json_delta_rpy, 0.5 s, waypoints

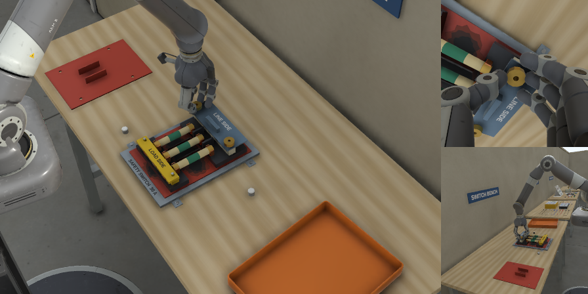R 580 169 956, 0 0 -100, 79 62 0, 24, tips 0 -22 175, 30 16 176, 0 25 179, -30 15 176. Base. Camera 136 -1093 2293, 25 61 -75, 91 -42 -4

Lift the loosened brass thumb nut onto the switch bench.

{"arm": {"position": {"x": 2.6, "y": -0.1, "z": 0.1}, "rotation": {"roll": 0.0, "pitch": 0.4, "yaw": 65.5}, "grip": 0.06, "thumb": {"thumb_x": 0.0, "thumb_y": 8.9, "thumb_z": -3.0}, "index": {"index_x": 0.0, "index_y": 0.1, "index_z": -0.1}, "middle": {"middle_x": 0.0, "middle_y": -9.3, "middle_z": -2.4}, "ring": {"ring_x": 0.0, "ring_y": 0.1, "ring_z": -0.1}}}
